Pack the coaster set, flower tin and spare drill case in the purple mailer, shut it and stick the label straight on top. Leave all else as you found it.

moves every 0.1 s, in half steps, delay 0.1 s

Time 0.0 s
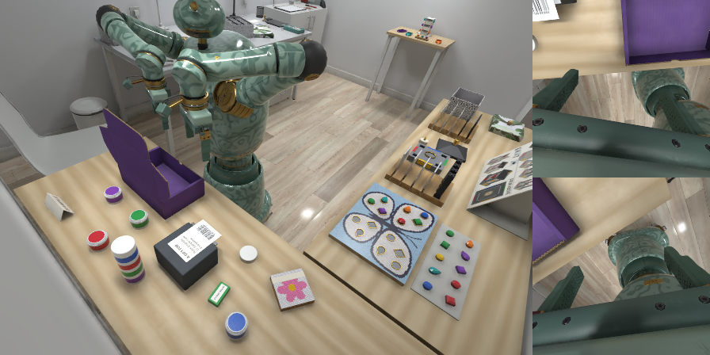C542 R416645477499600499448500585110e368578530 L464623412500600500448500585110e533562431

hold
B499502502
B496508508
L503500499 B492515516
R505498499 L505500499 B488523525
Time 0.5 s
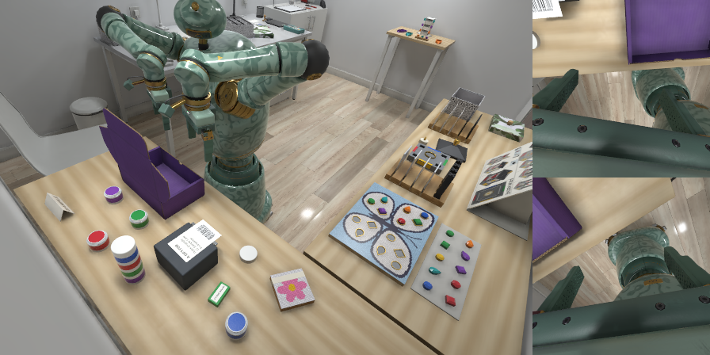C542 R418645475500600499447501585110e369578528 L467623411501600500447501585110e535562431

B484529532
B481535537
B479538541
B478540543
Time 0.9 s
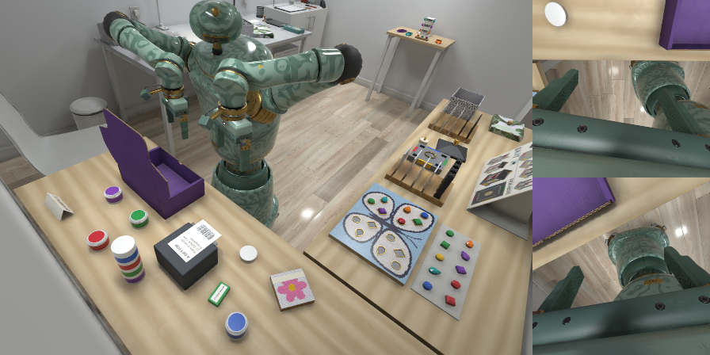C542 R438645462500600499439500579110e381578512 L492623403501600500439500579110e555562430

B478540544
B479539542
B480537539
B482533535
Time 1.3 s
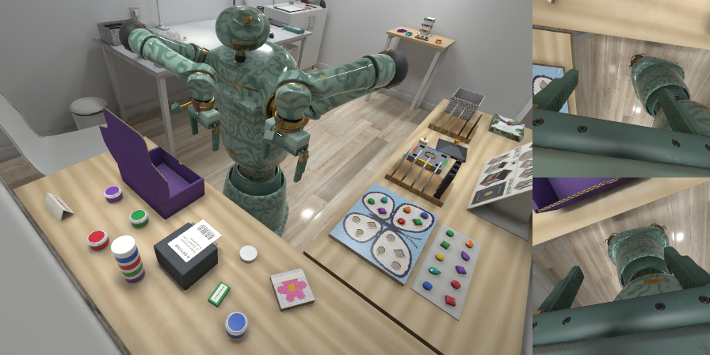C542 R464645448499600499430500571110e402578490 L526623396500600500430500571110e585562431

B486527529
B490520522
B493512514
hold
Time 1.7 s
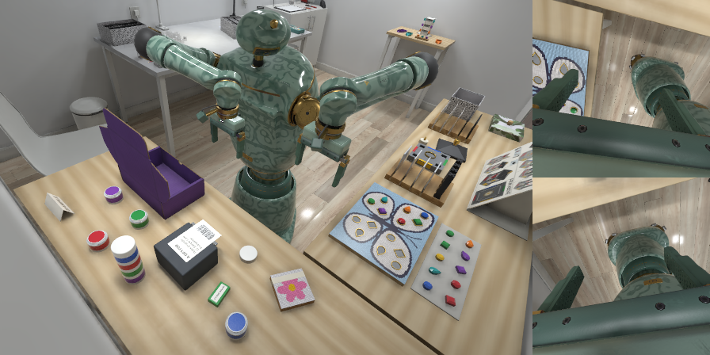C542 R481645441499600499424500565110e418577477 L547623394500600500424500565110e605562434

hold
hold
hold
hold
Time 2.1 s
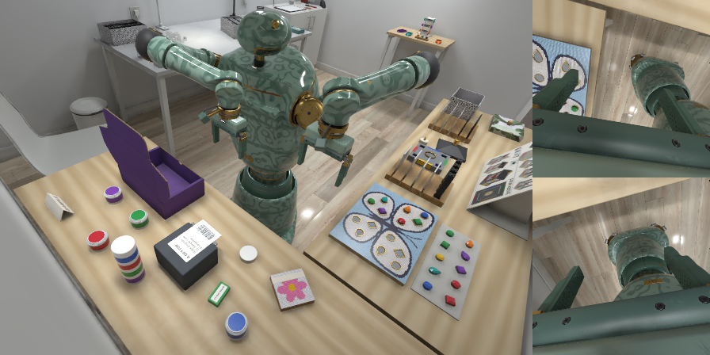C542 R482645441500600499424500565110e420578476 L548623394501600500424500565110e608562435

hold
hold
hold
hold
L497524466496510507500
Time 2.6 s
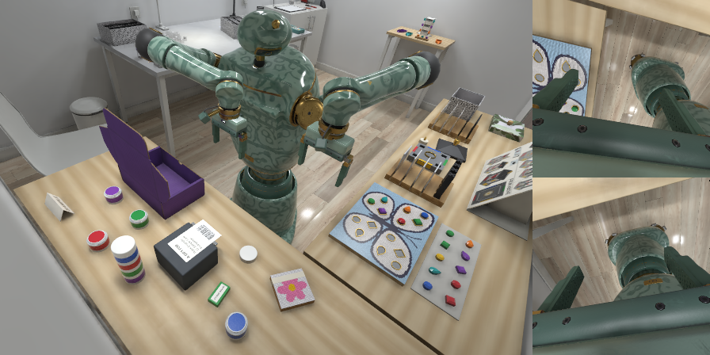C542 R482645441500600499424500565110e420578476 L548623394500600500424500565110e607562435

L492550430490520513500
L491564412488526516500
L491562412487526518500
L489560415487526518500
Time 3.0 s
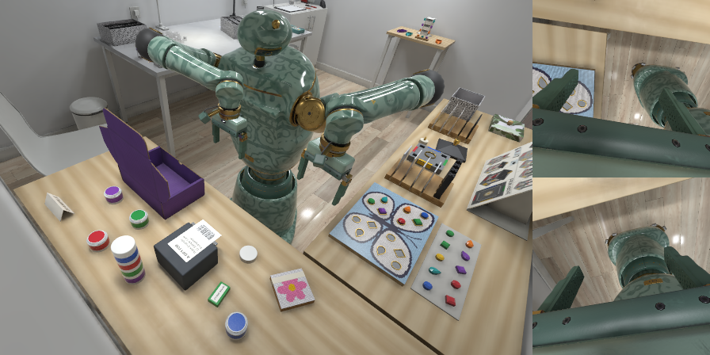C542 R482645441500600499424500565110e420578476 L547632382493600496432498573110e611572424

L489560415487524518500
L490562413487524515500
L490562413487526515500
L489560415486526517500
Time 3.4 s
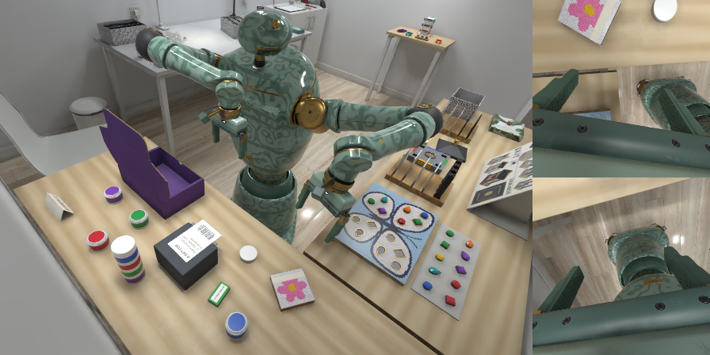C542 R482645441500600499424500565110e420578476 L544644365479597491447496585110e614590413

L489560415486524517500
L489560415486524517500
L490556421488524516500
L495536449491516511500
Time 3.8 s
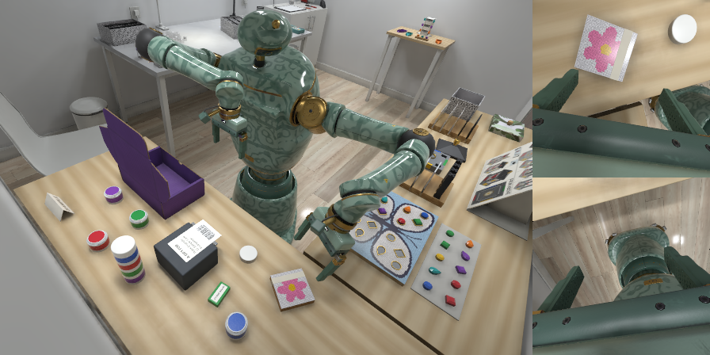C542 R482644441500600499424500565110e420578476 L541657347465593488464498593110e611603405

hold
hold
hold
hold
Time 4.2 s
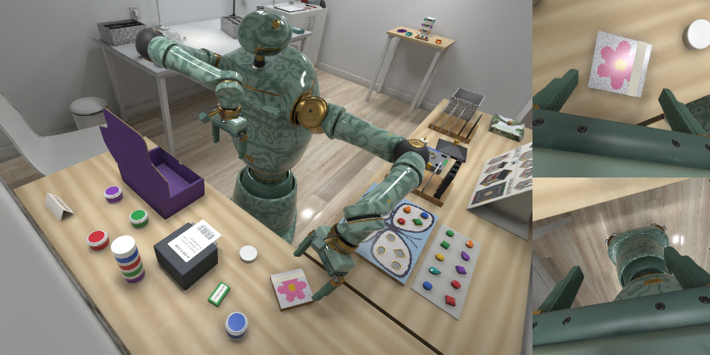C542 R482644441500600499424500565110e420578476 L540662341459590488471500596110e609608402

hold
L482530492
L462562485
L460570486
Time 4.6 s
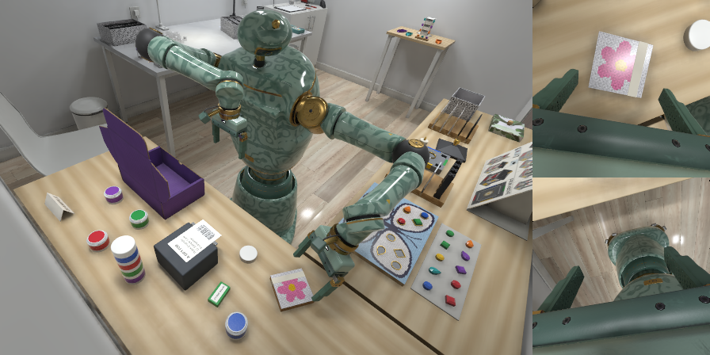C542 R482644442500600499424500565110e420578476 L539663340459590488471500596110e609610401

L473552491
L488526497
hold
hold
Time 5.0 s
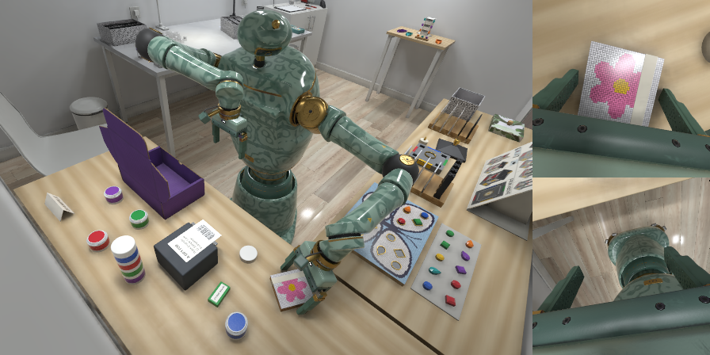C542 R482644441500600499424500565110e420578476 L533674338459590488471500596110e604618397

L500502500501502498476
hold
L499502502500500500500
L499502502500500500494
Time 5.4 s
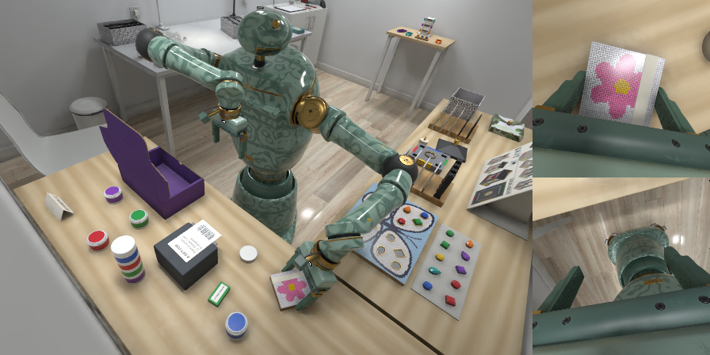C542 R482645441500600499424500565110e420578476 L533675338460591488472500596090e604618397

hold
hold
R458498513 L488466514499498502500
R417496524 L474434529499496502500
R395494534 L456424553500492500500
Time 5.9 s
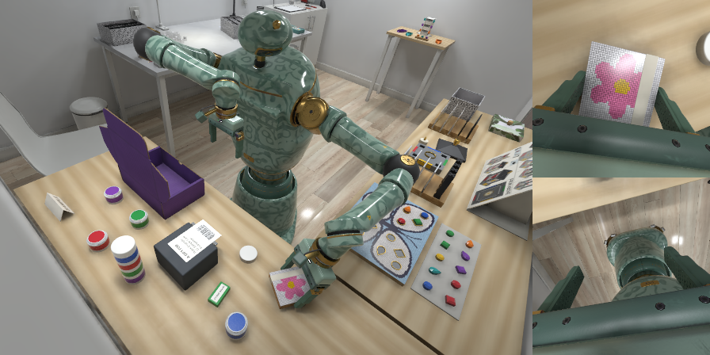C542 R477644443499600499424500565110e417578478 L532671339459590487470500596090e604617397

R398494533 L443440571500490500500
R400496532e426522575 L436450579500490500500
R399496531 L431454583502490501500
R396496532 L427458582502490501500
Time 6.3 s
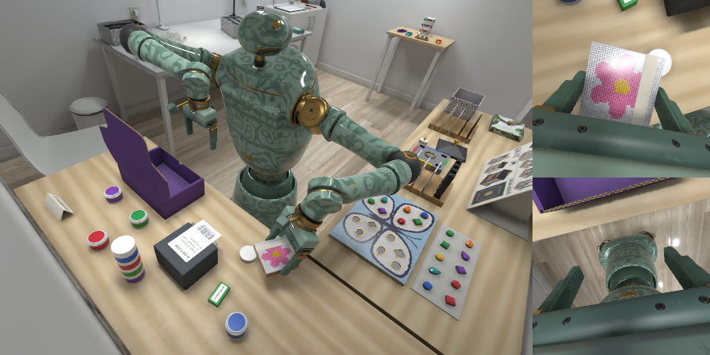C542 R455643450500600499424501565110e401580493 L520658354461591484464501593090e605615398

R399494531 L426462580502490501500
R399494531 L420474578502492501500
R397496530 L417484576500492500500e421538452
R397496530 L412490576500492500500
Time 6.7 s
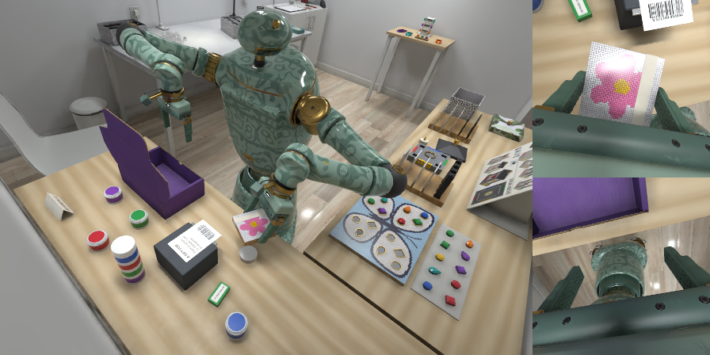C542 R434642456500600499424501565110e390585511 L504652370462590482457500590090e596622391

R398496533 L412490576500490500500
R398494533 L412492576502490501500
R397494530 L414492577502492501500
R397496530 L414492577502492501500
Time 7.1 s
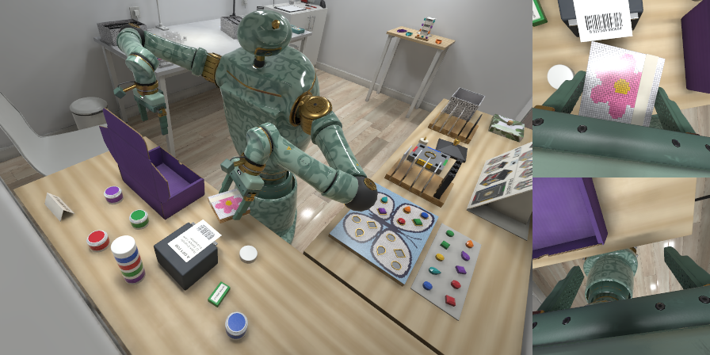C542 R413641463500600499424501565110e385590528 L486650386463591479451500587090e575627382

R404496530 L414492577500490500500
R440496521 L413492574500490500500e371478492
R477498508 L412492572500490500500e371478504
L411496566501488503500e375476516
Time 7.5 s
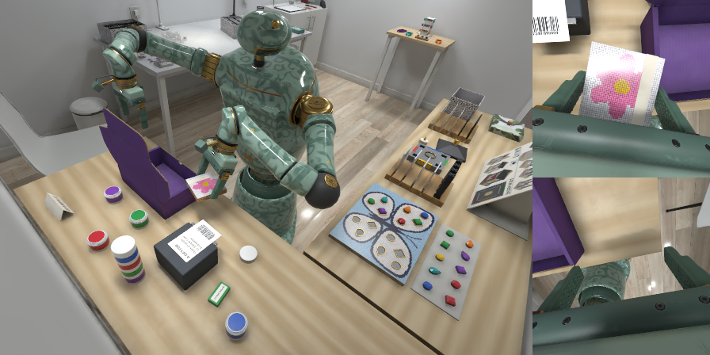C542 R397641468500600499424501565110e384594538 L468649402465591476445501584090e548624378

L407500562501486503500e378476527
L402506557502484501500e382482536
L399508550502482501500e388488546
L400510546501482503500e395492555
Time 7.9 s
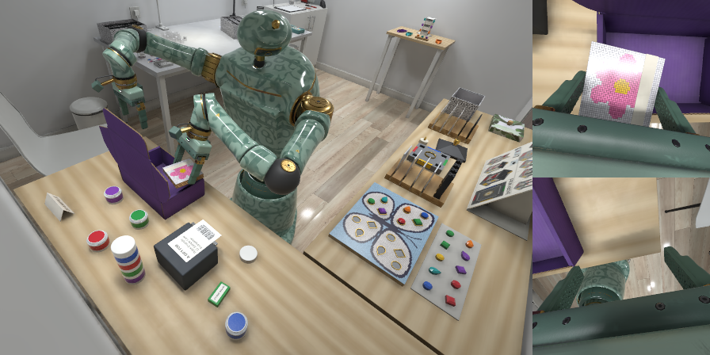C542 R397641468500600500424500565110e384594538 L448650415468591473437501577090e522619383

L400510546501482503500e399496562
L399510548501482503500e403498571
L403510543501482503500e412500576
L440506528501488503500e449502549
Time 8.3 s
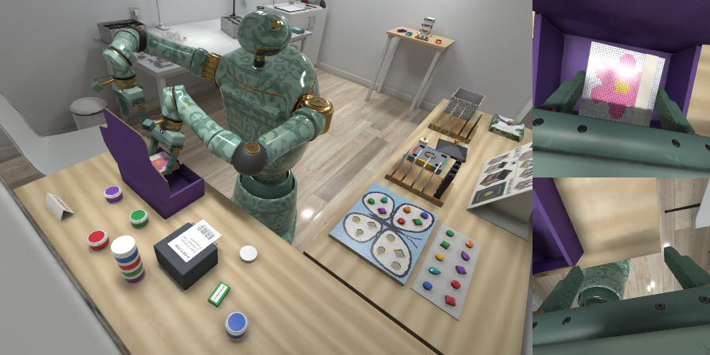C542 R397641467500600500424500565110e384594538 L427652425472591469427501568090e501617396

R502498501 L481502510e483504518
hold
hold
hold
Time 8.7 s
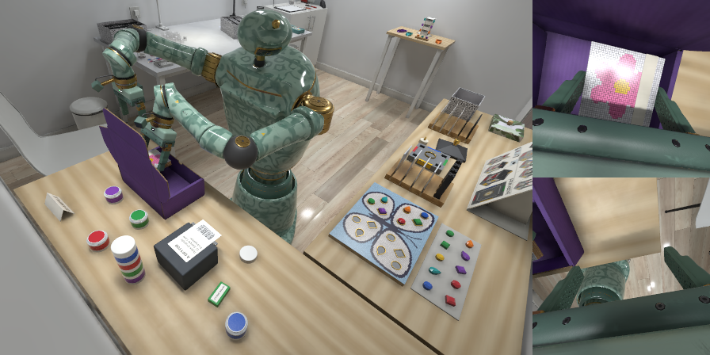C542 R397641467500600499424500565110e384594538 L422653427472590468424500565090e494617402

hold
L497532498
L491568495
L493586496498500499500
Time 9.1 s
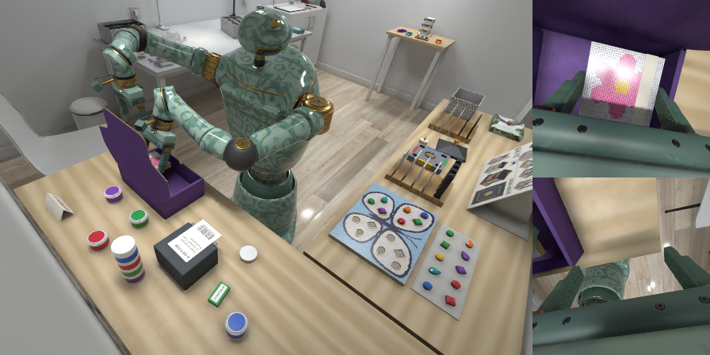C542 R397641468500600499424500565110e384594538 L421658427472591468424500565090e494619403

L499582497
L503562502
L502540501500500500510
L502518501500500500507
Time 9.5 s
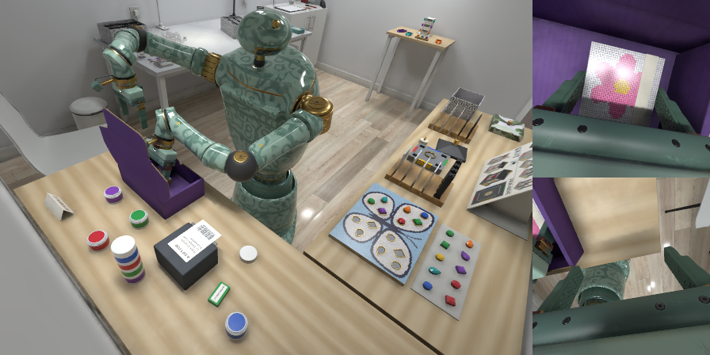C542 R397641468500600499424500565110e384594538 L420673426473591468424500565090e495630404

hold
hold
hold
hold
L505462499
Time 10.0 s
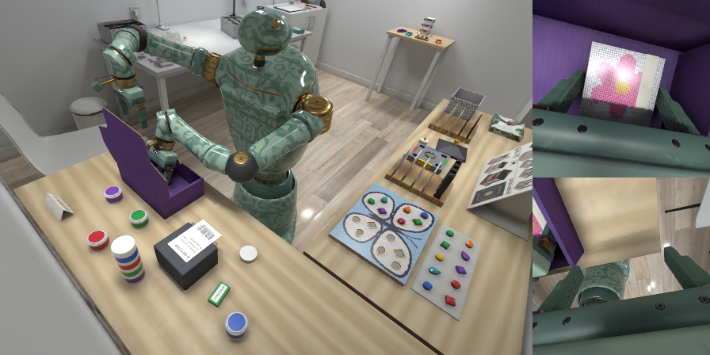C542 R397641468500600499424500565110e384594538 L420674426472590468424500565097e496631404

L510422494e498454487
L533410480500500500500
L559428462
L576442449
